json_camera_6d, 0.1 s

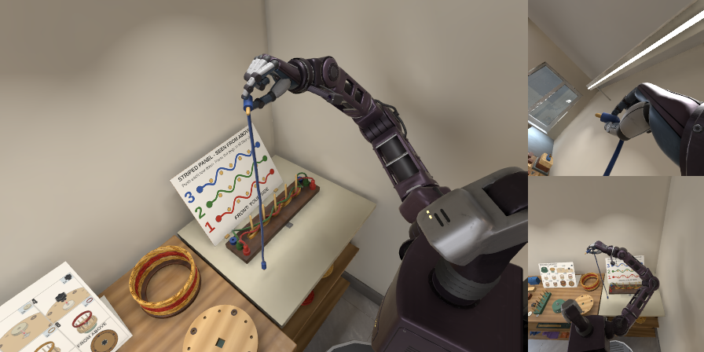R -24 -129 484, -68 72 -18, -32 -50 -81, 5, tips 14 27 104, 13 51 104, 6 38 53, -9 36 47, -18 35 42. Base. Camera 908, -8 -73 -68
{"arm": {"position": [-0.024, -0.129, 0.484], "rotation": [0.667, 0.489, -0.563, -0.315, -0.499, -0.807], "gripper": 0.005, "thumb": [0.014, 0.027, 0.104], "index": [0.013, 0.051, 0.104], "middle": [0.006, 0.038, 0.053], "ring": [-0.009, 0.036, 0.047], "little": [-0.018, 0.035, 0.042]}, "base": [0.000, 0.000, 0.000]}

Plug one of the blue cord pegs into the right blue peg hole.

{"arm": {"position": [-0.024, -0.129, 0.484], "rotation": [0.667, 0.489, -0.562, -0.315, -0.499, -0.807], "gripper": 0.000, "thumb": [0.013, 0.036, 0.101], "index": [0.014, 0.042, 0.101], "middle": [0.006, 0.038, 0.053], "ring": [-0.009, 0.036, 0.047], "little": [-0.018, 0.034, 0.043]}, "base": [0.000, 0.000, 0.000]}
